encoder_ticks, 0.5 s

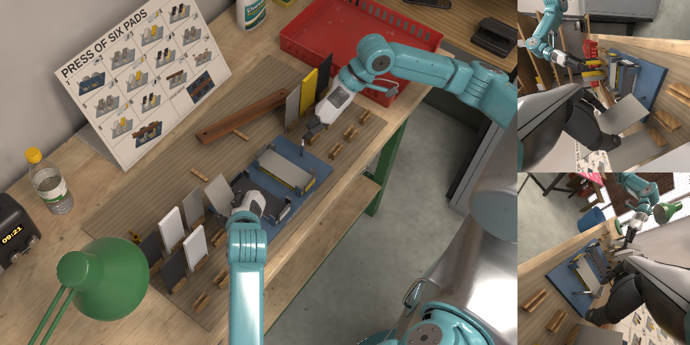R joints 63 40 -45 101 79 -74 -51, 533 -149 1039, 39 0 -92, 1 100 0, 39, tips 16 10 125, 15 84 126, 6 43 74. L joints 53 47 -46 114 60 -51 -54, 552 148 1044, 76 0 -66, 1 100 0, 33, tips 15 -13 124, 16 -79 125, 7 -44 67. Torso joints 337. Base. Camera 114 597 2107, 35 -43 -83, -79 -62 0
2759,2502,1539,3194,2947,1209,1470,39,16,10,125,15,84,126,6,43,74,2649,2584,1530,3349,2731,1463,1433,33,15,-13,124,16,-79,125,7,-44,67,337,0,0,2048

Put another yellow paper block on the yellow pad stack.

2566,2685,1622,3375,2861,1449,1361,39,16,10,125,15,83,126,6,43,74,2787,2468,1496,3194,2891,1259,1485,18,16,-18,124,15,-75,125,7,-44,67,337,0,0,2048
